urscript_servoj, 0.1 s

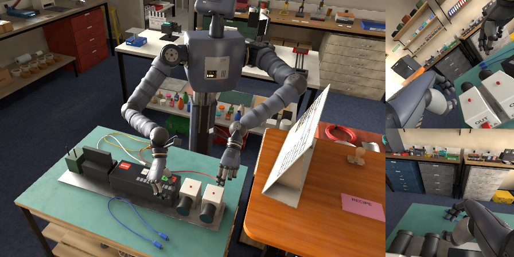R joints 30 41 -29 96 25 -64 81, 647 -291 160, 34 42 -84, 76 -65 -2, 28, tips 15 25 125, 24 69 126, 6 68 126, -10 40 66, -21 39 59. L joints 90 11 -118 87 21 -41 96, 628 -78 172, 31 -16 -94, -83 43 -35, 15, tips 15 -32 124, 23 -62 126, 6 -62 125, -9 -40 66, -21 -39 60. Torso joints 790. Base. Camera 1315 -339 979, -78 15 -60, 16 99 4
servoj([0.5266, 0.7110, -0.4978, 1.6734, 0.4317, -1.1101, 1.4134]) # right
rq_move(180) # right
set_thumb([0.015, 0.025, 0.125]) # right
set_index([0.024, 0.069, 0.126]) # right
set_middle([0.006, 0.068, 0.126]) # right
set_ring([-0.010, 0.040, 0.066]) # right
set_little([-0.021, 0.039, 0.059]) # right
servoj([1.5753, 0.1957, -2.0599, 1.5118, 0.3633, -0.7094, 1.6834]) # left
rq_move(214) # left
set_thumb([0.015, -0.032, 0.124]) # left
set_index([0.023, -0.062, 0.126]) # left
set_middle([0.006, -0.062, 0.125]) # left
set_ring([-0.009, -0.040, 0.066]) # left
set_little([-0.021, -0.039, 0.060]) # left
set_torso([0.790])
set_base([0.000, 0.000, 0.0000])

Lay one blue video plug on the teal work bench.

servoj([0.6112, 0.6587, -0.5363, 1.4284, 0.4606, -0.9593, 1.3132]) # right
rq_move(179) # right
set_ring([-0.010, 0.040, 0.065]) # right
set_little([-0.021, 0.040, 0.059]) # right
servoj([1.5753, 0.1957, -2.0600, 1.5111, 0.3637, -0.7083, 1.6832]) # left
rq_move(213) # left
set_base([0.000, 0.000, -0.0002])
